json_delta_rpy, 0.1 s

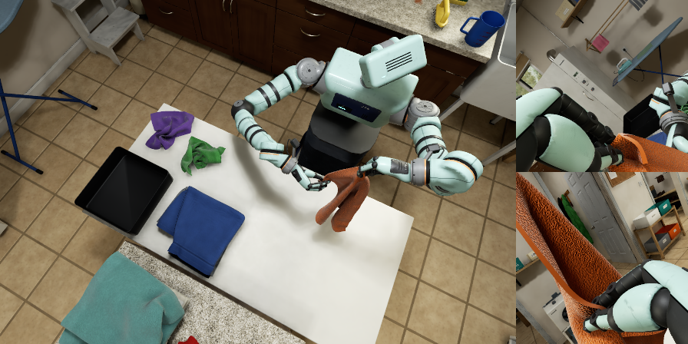R 524 7 1121, -49 84 -25, 87 50 -1, 0, tips 13 36 106, 18 44 106, 3 43 106. L 543 73 1313, 11 -41 -91, -24 87 -42, 0, tips 13 -30 104, 18 -42 106, 3 -43 104. Base. Camera 923 -51 2014, -34 -16 -93, -45 89 1

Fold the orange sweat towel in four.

{"right": {"position": {"x": 1.6, "y": -5.4, "z": 2.2}, "rotation": {"roll": -0.8, "pitch": -1.3, "yaw": 0.5}}, "left": {"position": {"x": -1.9, "y": 1.3, "z": -0.7}, "rotation": {"roll": 0.0, "pitch": 0.1, "yaw": 1.5}}}
